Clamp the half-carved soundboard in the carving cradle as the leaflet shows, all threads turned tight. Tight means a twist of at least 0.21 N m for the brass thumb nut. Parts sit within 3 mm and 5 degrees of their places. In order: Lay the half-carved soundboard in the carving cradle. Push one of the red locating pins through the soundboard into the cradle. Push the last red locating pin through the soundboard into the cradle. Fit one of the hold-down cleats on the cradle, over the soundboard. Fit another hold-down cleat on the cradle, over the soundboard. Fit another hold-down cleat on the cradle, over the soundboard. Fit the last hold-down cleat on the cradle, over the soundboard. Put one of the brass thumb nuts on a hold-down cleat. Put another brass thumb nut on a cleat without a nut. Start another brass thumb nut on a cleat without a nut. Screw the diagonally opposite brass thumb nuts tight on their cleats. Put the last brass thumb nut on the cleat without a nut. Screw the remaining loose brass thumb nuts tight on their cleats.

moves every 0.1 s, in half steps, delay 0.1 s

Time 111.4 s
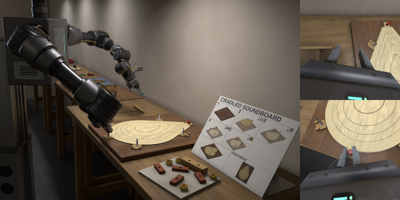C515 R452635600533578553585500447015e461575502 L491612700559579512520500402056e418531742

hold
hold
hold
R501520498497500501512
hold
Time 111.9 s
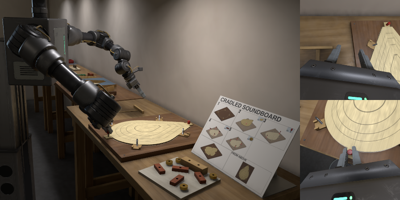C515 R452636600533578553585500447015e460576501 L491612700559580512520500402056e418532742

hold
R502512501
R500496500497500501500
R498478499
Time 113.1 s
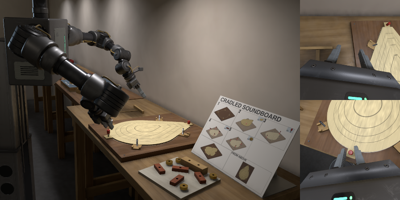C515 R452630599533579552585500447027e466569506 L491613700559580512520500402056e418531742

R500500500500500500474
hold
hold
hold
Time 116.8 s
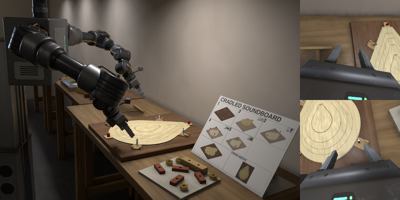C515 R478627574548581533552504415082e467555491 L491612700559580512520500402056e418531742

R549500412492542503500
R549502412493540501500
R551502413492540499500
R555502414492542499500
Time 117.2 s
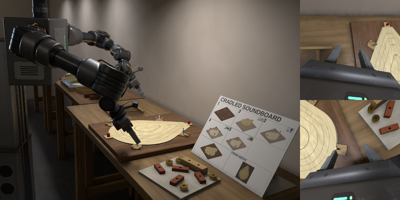C515 R488627556553583516526502403082e468549487 L491613700559580512520500402056e418531742

R557498418493542497500e507476503
R559500418493542495500e510470502
R561500419494540493500e510466502
R564498418496542494500e506474496
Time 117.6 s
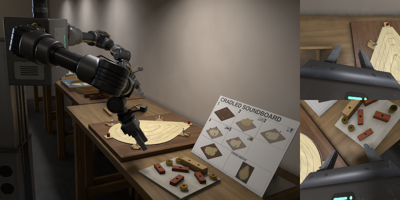C515 R499627540556582496497497400082e468545486 L491613700559580512520500402056e418531742

R565498416499542493500e499484487
R563500414500542496500
R563500415502540496500
R562502417503540497500
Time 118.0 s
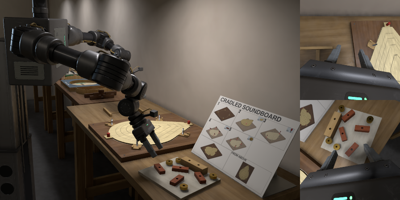C515 R512627523556580478469496405082e468541484 L491613700559580512520500402056e418531742

R558510422504538495500
R547526439502530496500
R533540455502522496500
R518542477
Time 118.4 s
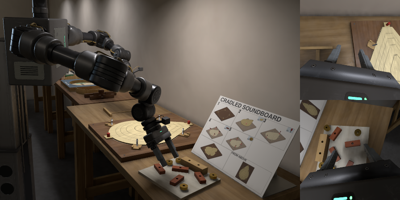C515 R524629508551579466445499416082e467542482 L491613700559580512520500402056e418531742

R506534492
R498518499498500499500
R497506501
hold
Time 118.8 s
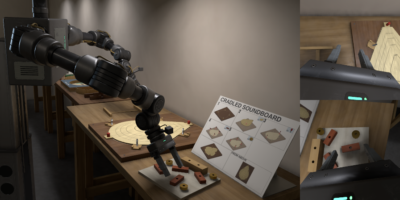C515 R526636504549579464441500419082e467546483 L491613700559580512520500402056e418531742

hold
hold
R509516493
R516532487503500499500
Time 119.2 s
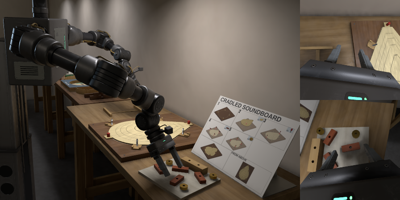C515 R526636504550579463441500419082e467546483 L491613700559580512520500402056e418531742

R519538486
R516532487
R509518493
R503506497
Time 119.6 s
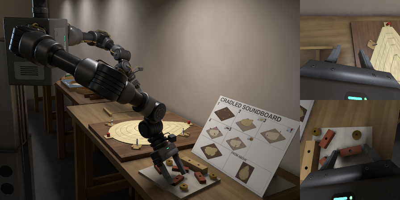C515 R530643502550579464441500419082e466549484 L492613700559580512520500402056e418531742

hold
hold
R498500499500500500460
R500500500500500500460
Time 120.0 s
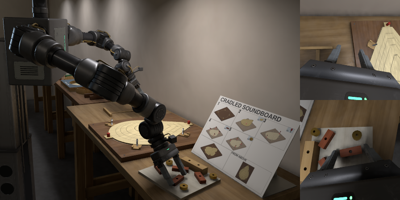C515 R530643502550579464441501419082e466550484 L491613700559580512520500402056e418531742

R500500500500500500460
R500500500500500500460
R500500500500500500460
R500500500500500500490
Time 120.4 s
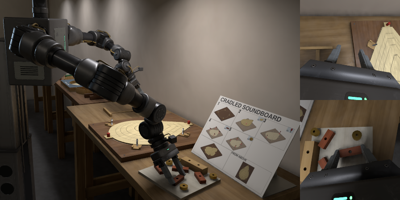C515 R530643502550579464441501419065e466550484 L491613700559580512520500402056e418531742

R500490500500500500490
R498472499500500500490
R497448501
R495430507500498500500
R483426525500494500500
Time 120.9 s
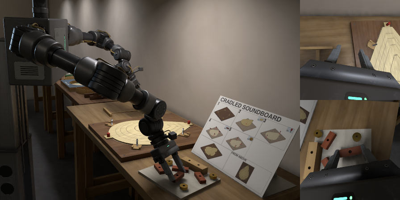C515 R530638502550579464441501419065e466547483 L492613700559580512520500402056e418531742

R466434551499490502500
R450456575497486501500
R441478592497482501500e526488543
R436494597500480500500e533476561
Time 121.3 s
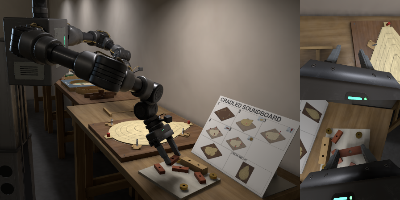C515 R524626511552579468447501415065e467541482 L491612700559580512520500402056e418531742

R436498599500480500500e543462580
R434500598499480502500e544456602
R434498598499480502500e542452619
R432498598499480502500e537452632
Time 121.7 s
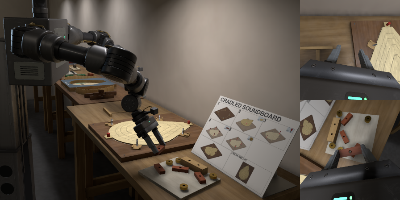C515 R511624530556579475459501409065e475535497 L491613700559580512520500402056e418532742

R434498598500480500500e526454649
R435498596500480500500e513456659
R433498596499480502500e501462660
R434498594497480501500e484474660
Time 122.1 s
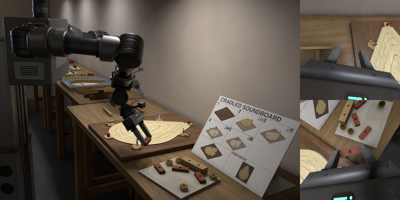C515 R498624550559579484472501404065e481526525 L492613700559580512520500402056e418531742

R437498591498482499500e477492642
R445502581500484500500e476506607
R454512565500486500500e477522577
R469522544500490500500e486526550
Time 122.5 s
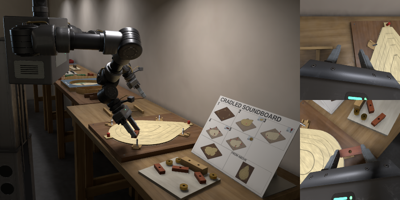C515 R486624568561579491485500401065e477523553 L491612700559580512520500402056e418531742

R484524524e490524529
R494520508
R497510501
hold
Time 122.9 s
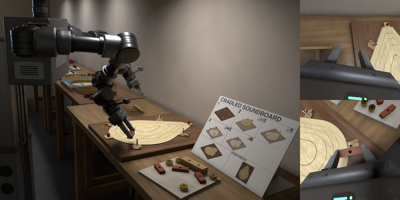C515 R481628574561579493489500401065e474528561 L491613700559580512520500402056e418531742

hold
R501500498
hold
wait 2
R509500499
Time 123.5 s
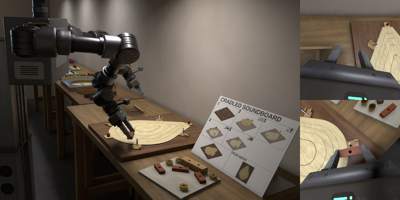C515 R481628574561579493489500401065e474529560 L491613700559580512520500402056e418531742

R519500497
R528502496
R532502496
R529502497
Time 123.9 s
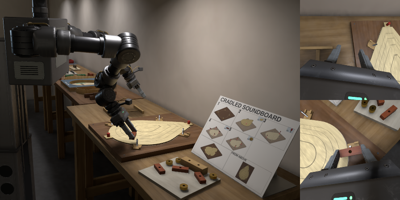C515 R484629573561579493489499401065e476528557 L491613700559580512520500402056e418531742

R520502498
R510504497
R503508499
R498512499
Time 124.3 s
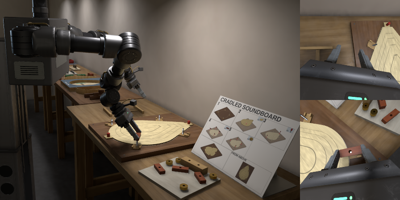C515 R489629573561579493489500401065e477527553 L492613700559580512520500402056e418531742

R498514499
R500518500
R500522500
R500528500
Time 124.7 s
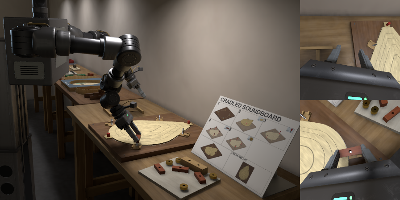C515 R489632573561579493489500401065e477530553 L491613700559580512520500402056e418531742

R498528499e500532489
R500524500e502530484
R499518497e501528481
R500510500
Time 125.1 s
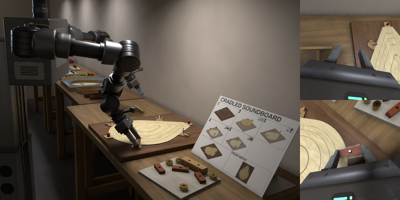C515 R489638573561579493489500401065e477536551 L491613700559580512520500402056e418532742

R498506499
hold
hold
hold
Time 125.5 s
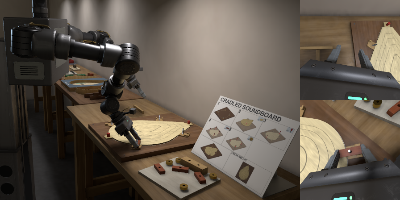C515 R489639573562579493489500401065e477538550 L491613700559580512520500402056e418531742

hold
R500504500499500502512
hold
hold
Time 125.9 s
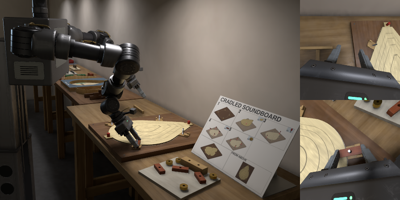C515 R489639573561579493489500401067e477538549 L491613700559580512520500402056e418531742

hold
R501486498
R500462496
R503444482503506499500
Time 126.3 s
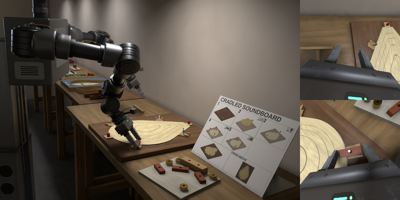C515 R489638573561579493489500401077e477538549 L492613700559580512520500402056e418531742

R507438457504516500500e510446476
R510450428506526502500e511432472
R514472408506532502500e510448459
R515490396506538502500e511474435
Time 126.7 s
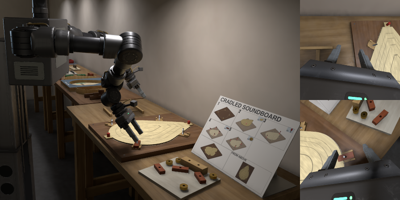C515 R490627563559580488477503403077e479527545 L491613700559580512520500402056e418532742

R513498393506540502500
R515500394506538502500
R515502396505538504500
R511502399504538506500
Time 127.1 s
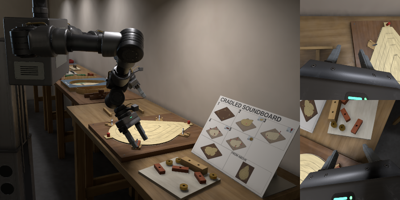C515 R493626542553581477452506412077e481523530 L492613700559580512520500402056e418531742

R510502401504538506500
R510500402503538508500
R510500401501538507500
R512500403500538506500e483500420
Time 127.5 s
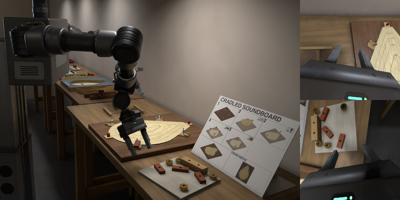C515 R495627522542584466430505428077e479521511 L491613700559580512520500402056e418531742

R510500402498538506500
R509500404498540506500
R509500404496540505500
R509500404497538503500
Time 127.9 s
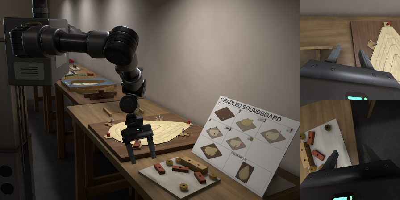C515 R497627502527585455414502450077e476521496 L491613700559580512520500402056e418532742

R511498405495538502500
R512498403496538500500e477514450
R510500401497538501500e478516448
R509500398500538500500
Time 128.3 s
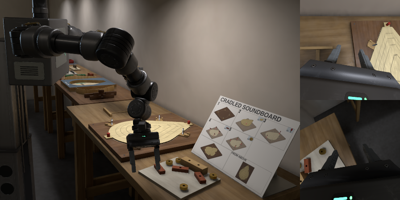C515 R500627483513584448403499474077e472522487 L491613700559580512520500402056e418532742

R510500402500538500500
R510498407500538500500
R510500418499534497500
R508500432499526497500e488518482
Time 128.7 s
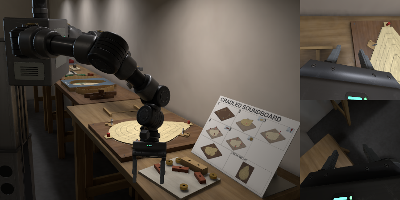C515 R502627461497584446400499503077e467525478 L491613700559580512520500402056e418532742

R505500446498520499500e490520487
R502500464500514500500e496514494
R502498484e497506497
hold
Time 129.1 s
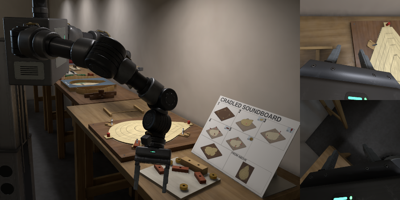C515 R502627454492584447401499514077e466528476 L492612700559580512520500402056e418531742

hold
hold
R500500500 B500500501
B502500509
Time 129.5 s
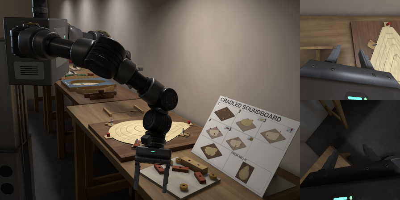C515 R503627454492584447401500514077e466528476 L491613700559580512520500402056e418531742

B505500525
R503500503 L498500504 B508500543
R505498509 B511501556
L499504508 B513501564
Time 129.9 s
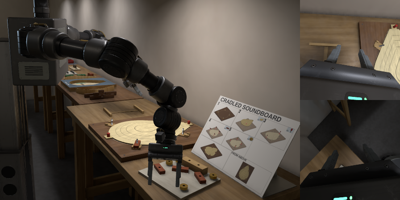C515 R517627466497584446400500505077e475528483 L483612711558580518529500404056e410531745

B513501566
R500500500 B512501563
B511501554
B508500542
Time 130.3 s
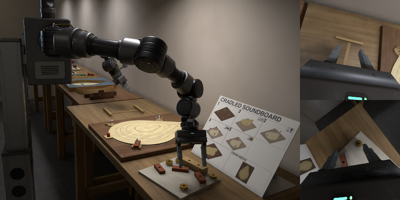C515 R544627501508584446401500485077e499529508 L463613734553580528547500412056e384531752

R497500497 L502498496 B505500526
R498500495
R497500492 L504498495
hold
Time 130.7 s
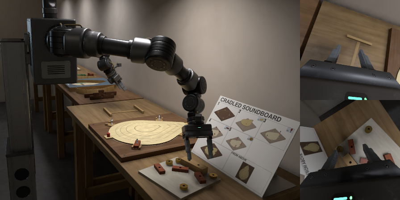C515 R551627512511584447402499479077e509529521 L455613740552580531552500415056e372531754

L501498498
hold
hold
hold
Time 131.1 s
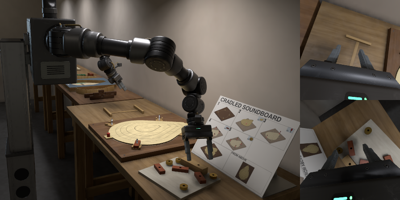C515 R550627511511584447402500479077e508529520 L456613739552580532552500415056e373531753

hold
R501500498
hold
hold
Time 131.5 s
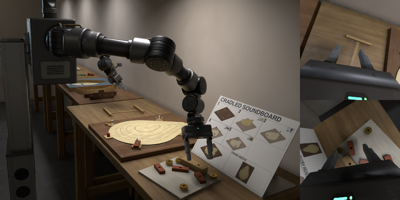C515 R550627511511584447402500479077e508529520 L456613739552580532552500415056e373531753

hold
hold
hold
hold
hold
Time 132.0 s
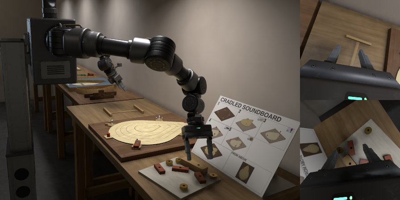C515 R551627511511584447402500479077e508529520 L456613739552580531552500415056e373531753

R500500500500500500460
R500500500500500500460
R500500500500500500460
R500500500500500500465
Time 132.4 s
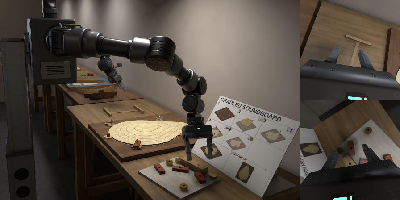C515 R551627511511584447402500479069e508529520 L456613739552580532552500415056e373531753

hold
hold
hold
hold
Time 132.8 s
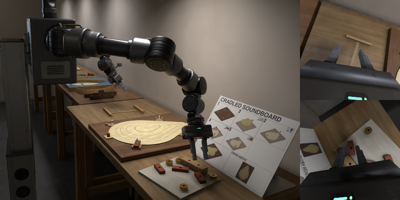C515 R551627511511584447402500479034e508529520 L456613739552580532552500415056e373531753

R498506499
R499520497
R500536494
R501550492
R504554491e495548507
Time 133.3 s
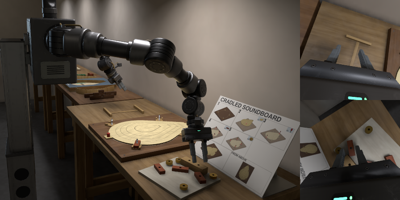C515 R551632511511584447402499479034e508533521 L456613739552580532552500415056e373531753

R503552488498500499500e493550506
R502544486
R502532486
R502520490501500498500
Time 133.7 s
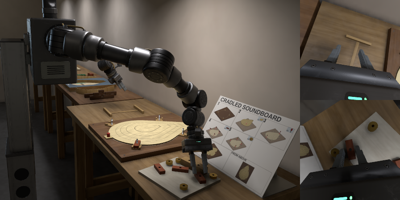C515 R551641509511584446402499479034e507541522 L456613739552580532552500415056e373532753

hold
R499502497
hold
hold
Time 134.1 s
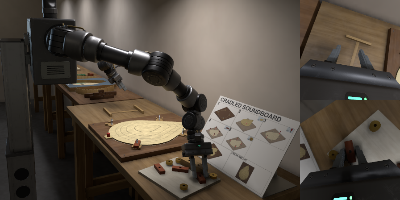C515 R551643507511584447402500479034e507542522 L456613739552580532552500415056e373532753

R500500500500500500467
hold
hold
hold
